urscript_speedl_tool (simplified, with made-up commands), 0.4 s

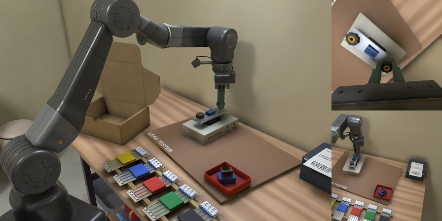R 169 467 1014, -1 100 0, 10 0 100, 25. Camera 573, -2 43 90, 100 5 0

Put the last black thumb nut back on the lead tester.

speedl(in_tool([-0.001, 0.000, 0.014, 0.00, 0.00, 0.00]), a=5)
rq_move(211)
